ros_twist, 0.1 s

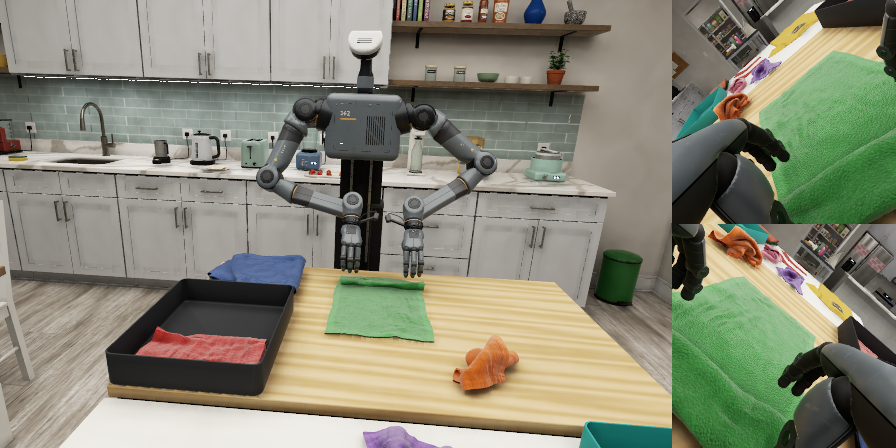R 388 -2 852, 6 0 -100, 100 1 6, 81, tips 17 -8 123, 27 88 125, 6 91 124, -16 89 121. L 400 183 853, 8 2 -100, -100 0 -8, 72, tips 17 -4 124, 28 -91 125, 6 -92 124, -16 -90 121. Base. Camera 1736 33 1388, -96 -7 -28, -8 100 3

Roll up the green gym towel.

right_twist: {linear: {x: 0.023, y: -0.005, z: -0.018}, angular: {x: -0.04, y: 0.05, z: 0.01}}
right_gripper: {position: 0.077}
right_thumb: {thumb_x: 0.000, thumb_y: 0.000, thumb_z: 0.000}
right_index: {index_x: -0.003, index_y: -0.033, index_z: 0.000}
right_middle: {middle_x: 0.000, middle_y: -0.015, middle_z: 0.000}
right_ring: {ring_x: -0.007, ring_y: -0.023, ring_z: 0.000}
left_twist: {linear: {x: 0.016, y: -0.002, z: -0.008}, angular: {x: -0.05, y: 0.06, z: 0.08}}
left_gripper: {position: 0.064}
left_thumb: {thumb_x: 0.000, thumb_y: 0.000, thumb_z: 0.000}
left_index: {index_x: -0.003, index_y: 0.017, index_z: 0.001}
left_middle: {middle_x: 0.000, middle_y: 0.017, middle_z: 0.000}
left_ring: {ring_x: 0.001, ring_y: 0.016, ring_z: 0.000}
cmd_vel: {linear: {x: 0.000, y: 0.000}, angular: {z: 0.00}}
